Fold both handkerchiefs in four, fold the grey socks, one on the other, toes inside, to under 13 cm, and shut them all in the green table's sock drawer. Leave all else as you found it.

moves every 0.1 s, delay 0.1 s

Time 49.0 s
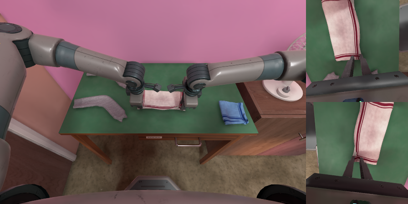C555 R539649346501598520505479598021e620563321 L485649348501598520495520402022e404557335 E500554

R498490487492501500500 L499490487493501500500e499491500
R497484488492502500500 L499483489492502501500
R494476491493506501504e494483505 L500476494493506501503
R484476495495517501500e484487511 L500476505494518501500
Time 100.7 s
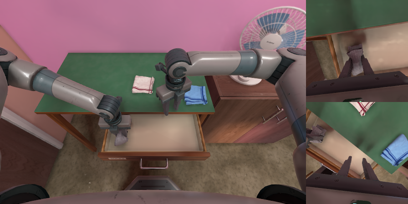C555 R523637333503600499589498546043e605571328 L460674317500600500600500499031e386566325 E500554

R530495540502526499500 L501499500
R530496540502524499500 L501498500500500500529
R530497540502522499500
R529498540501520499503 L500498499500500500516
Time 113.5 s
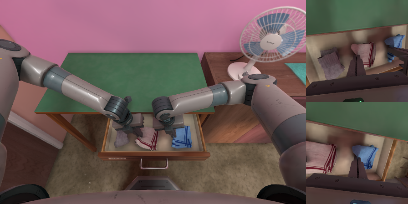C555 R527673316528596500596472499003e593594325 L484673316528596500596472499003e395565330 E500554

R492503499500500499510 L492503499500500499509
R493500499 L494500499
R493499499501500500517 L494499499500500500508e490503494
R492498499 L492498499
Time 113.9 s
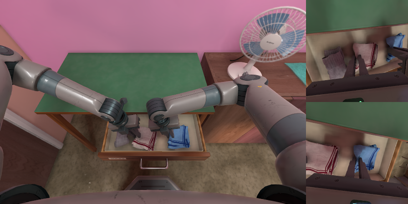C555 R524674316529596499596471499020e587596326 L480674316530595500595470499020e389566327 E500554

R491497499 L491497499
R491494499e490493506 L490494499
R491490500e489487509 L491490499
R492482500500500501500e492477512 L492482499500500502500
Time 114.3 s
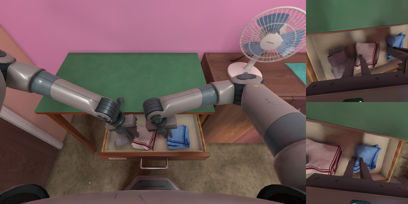C555 R521673316529596500596471499020e584596327 L477673316530595500595470499020e385566325 E500554

R492473499500500503500e499475511 L493473499500500504500
R494462499500500508500 L495462499500500509500
R496455499500500514500 L497455499500500513500
R499454499499500517500 L499453499500500517500e538450522
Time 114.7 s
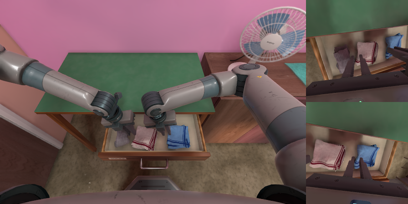C555 R518663316524597500597476499020e584588331 L475663316524597500597476499020e385559325 E500554

R501457499500500518500 L500456499500500518500e547449522
R501466499500500515500 L500465499500500516500e542459517
R500475499500500511500 L500475499500500512500e532472511
R499486499 L499487498e518486505
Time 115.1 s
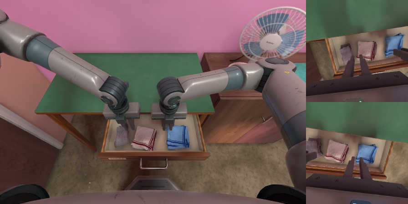C555 R517649316504600501600496499020e597580329 L474649316504600500600496499020e397541332 E500554

L499494499500500503500
R499498499500500501500
hold
R501500499
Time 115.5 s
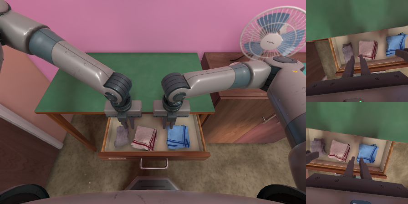C555 R517646316500600500600500499020e601579328 L474646316500600500600500499020e403537333 E500554

hold
L500499499
R500500499
R501500499
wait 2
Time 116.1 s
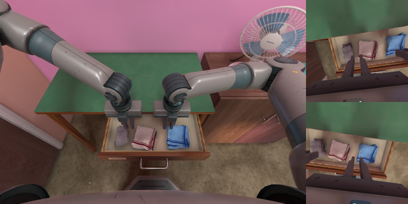C555 R518646316500600500600500499020e601579328 L474646316500600500600500499020e403537333 E500554

hold
R498500494500496500500 L496496501500500500509
R494501487500490500494 L490491503500500500537
R489503474500481500500 L480483506
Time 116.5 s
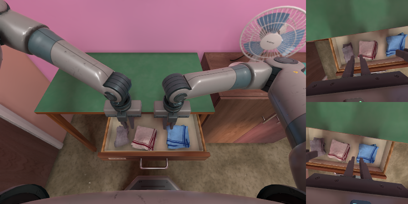C555 R517647315500600500600500501020e601579328 L473646317500600500600500499035e402537333 E500554

R484504463500473500490 L471477509500500500540
R480506453500466499500 L463470512
R477506447500462499500 L459467513500500500531
R477507444500459500500e447508511 L459467513e456475467
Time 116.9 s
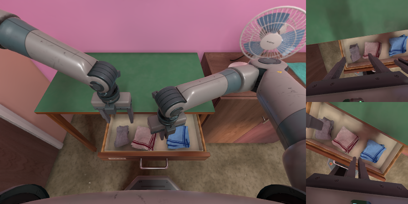C555 R511648302500600500594500535009e593581330 L463637320500600500600500499105e391531327 E500554

R477507444500459500491 L463470512500500500509e462479467
R481510446500458500500 L472477510
R485513449499457500500 L482484506
R492518454499456500500 L491491503
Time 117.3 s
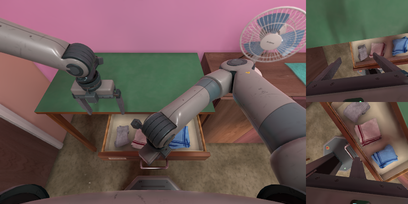C555 R504652283500600501564499576000e573585334 L451628325501600500600499499127e376523315 E500554

R497523460499457500500
R500531471500463500500
R501538482500470500500
R501542494500478500500
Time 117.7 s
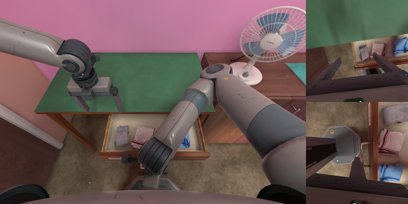C555 R502661270500600501520499598000e558590333 L449626326500600500600500499127e374522313 E500554

R501540504500484500500
R501527515
R501513525e519486506
R501503537500499501500
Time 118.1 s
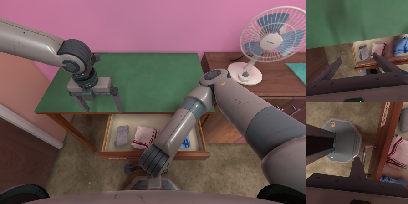C555 R502674272500600500501500600000e559594331 L449626326500600500600500499127e374522313 E500554

R501500546
R501500556
R501499560
R501499561
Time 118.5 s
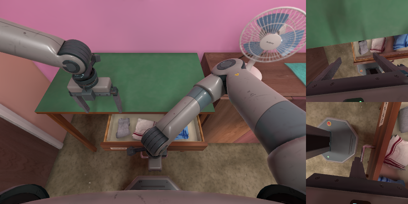C555 R502674288500600499500501600000e568586335 L449626326500600500600500499127e374522313 E500554

R501499561
R501499560
R501499559e512479503
R501499555e508481503
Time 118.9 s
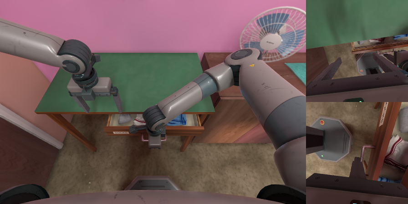C555 R502674308500600499500501600000e576577336 L449626326500600500600500499127e374522313 E500554

R501499549
R501499538
R501499529
R501499522
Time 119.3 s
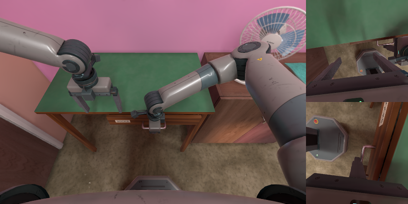C555 R502674323500600499500501600000e579572337 L449626326500600500600500499127e374522313 E500554

R501499518
R501499512
hold
hold
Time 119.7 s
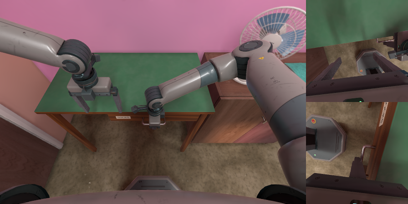C555 R502674328500600500500500600000e579571337 L449626326500600500600500499127e374522313 E500554

hold
hold
hold
L502500500
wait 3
R501498497
R501495490
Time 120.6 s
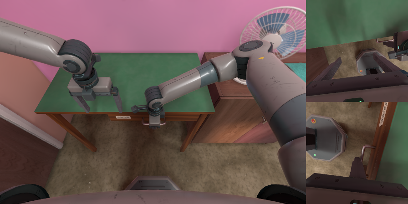C555 R502674328500600500500500600000e579571337 L449626326500600500600500499127e374522313 E500554

R501485479
R500473471
R500456475
R501444483500500500518e501463504
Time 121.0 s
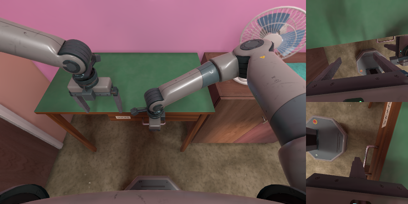C555 R502670322500600500501500600000e579569337 L449626326500600500600500499127e374522313 E500554

R508438492e510455502
R517440498499500499540e519452500
R528449503499500499534
R536458507499500500540
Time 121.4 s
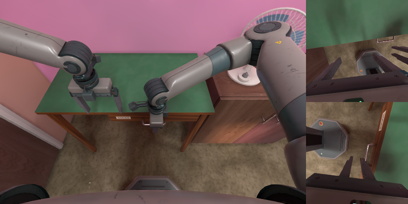C555 R505651318500600501501499600040e583556338 L450627326500600500600500499127e374523313 E500554

R540463509499500500535
R542467510500500500537
R541469509
R538471509500500500511
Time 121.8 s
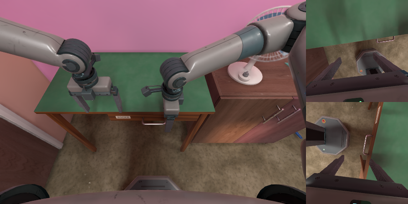C555 R518635321500600500501500600117e598543333 L449626326500600500600500499127e374522313 E500554

R529477507
R520484505
R510492501
hold
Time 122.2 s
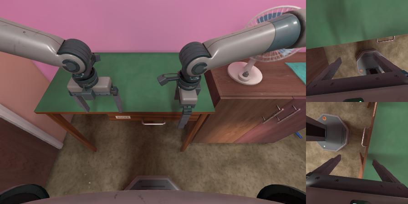C555 R529627324499600500500500600128e611537326 L449626326500600500600500499127e374522313 E500554

R501499499
hold
hold
hold
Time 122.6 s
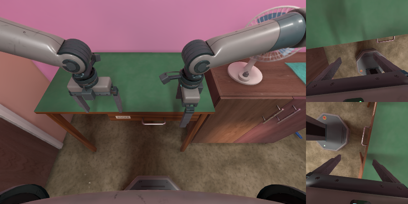C555 R530626324500600500501500600128e612537326 L449626326500600500600500499127e374522313 E500554

hold
hold
hold
hold
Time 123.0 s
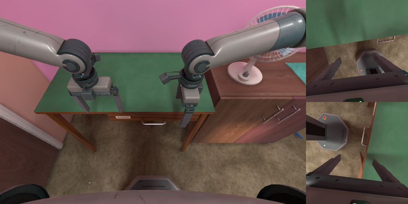C555 R530626324500600500501500600128e612536326 L449626326500600500600500499127e374522313 E500554

done
